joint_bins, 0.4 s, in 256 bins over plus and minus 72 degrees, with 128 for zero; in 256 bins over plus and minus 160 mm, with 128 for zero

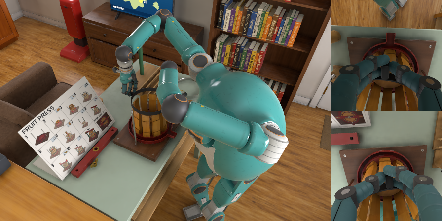R joints 85 106 -72 125 -76 85 -1, 331 -390 217, -4 -4 -100, -77 -63 5, 1, tips 0 -9 145, 12 3 145, -12 15 147. L joints 128 1 -80 91 -68 73 152, 187 -222 210, -5 -3 -100, 78 63 -6, 2, tips 0 11 145, 12 -4 146, -12 -13 147. Torso joints 474. Base. Camera 554 621 1129, -27 -65 -71, -93 38 0

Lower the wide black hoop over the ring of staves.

127 122 127 123 127 133 130 0 128 128 128 128 128 128 128 128 128 123 130 128 127 129 127 123 0 128 128 128 128 128 128 128 128 128 128 128 128 128
